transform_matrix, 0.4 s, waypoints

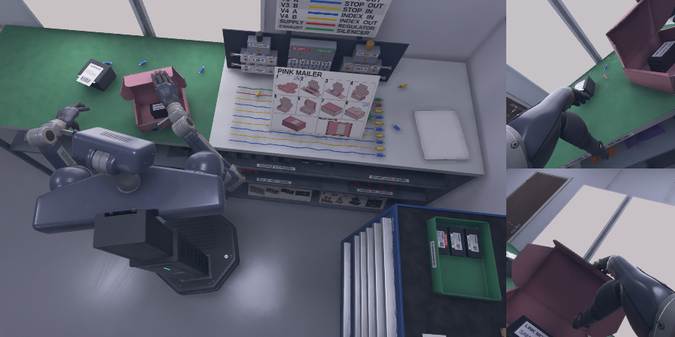R 548 -23 1034, 78 29 -56, 52 19 83, 96, tips 15 -12 123, 22 105 124, 4 107 125, -13 107 122, -28 104 103. L 449 311 988, 26 -6 -96, -94 20 -26, 96, tips 14 12 123, 21 -106 124, 4 -106 125, -12 -107 122, -28 -103 103. Base. Camera -324 -330 2140, 38 -3 -92, -12 -99 -1
right matrix: -0.346 0.523 0.779 0.548 0.938 0.190 0.289 -0.023 0.003 0.831 -0.557 1.034; gripper: 0.096; thumb: 0.015 -0.012 0.123; index: 0.022 0.105 0.124; middle: 0.004 0.107 0.125; ring: -0.013 0.107 0.122; little: -0.028 0.104 0.103
left matrix: -0.207 -0.944 0.257 0.449 -0.978 0.198 -0.061 0.311 0.007 -0.264 -0.965 0.988; gripper: 0.096; thumb: 0.014 0.012 0.123; index: 0.021 -0.106 0.124; middle: 0.004 -0.106 0.125; ring: -0.012 -0.107 0.122; little: -0.028 -0.103 0.103
base: 0.000 0.000 0.000

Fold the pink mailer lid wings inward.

right matrix: -0.340 0.602 0.722 0.563 0.940 0.215 0.264 -0.023 0.004 0.769 -0.639 1.001; gripper: 0.088; index: 0.021 0.097 0.127; middle: 0.004 0.106 0.125; ring: -0.012 0.107 0.122; little: -0.028 0.104 0.102
left matrix: -0.207 -0.944 0.258 0.448 -0.978 0.198 -0.061 0.311 0.006 -0.265 -0.964 0.989; thumb: 0.015 0.011 0.123; ring: -0.013 -0.107 0.122; little: -0.028 -0.104 0.102
